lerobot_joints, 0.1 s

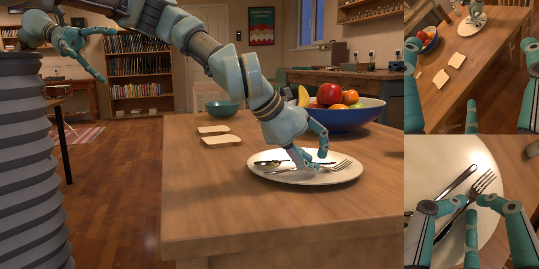R joints 86 -2 121 101 134 66 142, 520 -549 40, 58 -35 -74, -39 -91 13, 17, tips 0 -17 146, 14 8 146, -14 9 147. L joints 42 35 -29 131 -120 81 -118, 420 23 277, 19 -89 -42, -97 -23 3, 142, tips 0 82 147, 71 -41 147, -71 -41 147. Torso joints 339. Camera -93 -754 247, 76 61 -23, 62 -78 -5
{"right_j1.pos": 85.5, "right_j2.pos": -2.4, "right_j3.pos": 121.1, "right_j4.pos": 100.8, "right_j5.pos": 133.6, "right_j6.pos": 66.5, "right_j7.pos": 142.1, "right_grip.pos": 12, "right_thumb_x.pos": 0.0, "right_thumb_y.pos": -16.6, "right_thumb_z.pos": 146.2, "right_index_x.pos": 13.9, "right_index_y.pos": 8.0, "right_index_z.pos": 146.4, "right_middle_x.pos": -14.4, "right_middle_y.pos": 8.6, "right_middle_z.pos": 146.5, "left_j1.pos": 42.5, "left_j2.pos": 35.4, "left_j3.pos": -29.1, "left_j4.pos": 131.1, "left_j5.pos": -120.3, "left_j6.pos": 80.8, "left_j7.pos": -118.4, "left_grip.pos": 100, "left_thumb_x.pos": 0.0, "left_thumb_y.pos": 82.0, "left_thumb_z.pos": 146.6, "left_index_x.pos": 71.1, "left_index_y.pos": -41.0, "left_index_z.pos": 146.5, "left_middle_x.pos": -71.1, "left_middle_y.pos": -41.0, "left_middle_z.pos": 146.5, "t1.pos": 339.0}

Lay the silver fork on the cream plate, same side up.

{"right_j1.pos": 88.7, "right_j2.pos": -3.7, "right_j3.pos": 119.6, "right_j4.pos": 105.9, "right_j5.pos": 130.8, "right_j6.pos": 70.0, "right_j7.pos": 139.6, "right_grip.pos": 12, "right_thumb_x.pos": 0.0, "right_thumb_y.pos": -16.7, "right_thumb_z.pos": 146.2, "right_index_x.pos": 13.7, "right_index_y.pos": 7.7, "right_index_z.pos": 146.4, "right_middle_x.pos": -15.1, "right_middle_y.pos": 8.5, "right_middle_z.pos": 146.7, "left_j1.pos": 42.4, "left_j2.pos": 35.5, "left_j3.pos": -29.1, "left_j4.pos": 131.1, "left_j5.pos": -120.3, "left_j6.pos": 80.8, "left_j7.pos": -118.4, "left_grip.pos": 100, "left_thumb_x.pos": 0.0, "left_thumb_y.pos": 82.0, "left_thumb_z.pos": 146.6, "left_index_x.pos": 71.1, "left_index_y.pos": -41.0, "left_index_z.pos": 146.5, "left_middle_x.pos": -71.1, "left_middle_y.pos": -41.0, "left_middle_z.pos": 146.5, "t1.pos": 339.0}
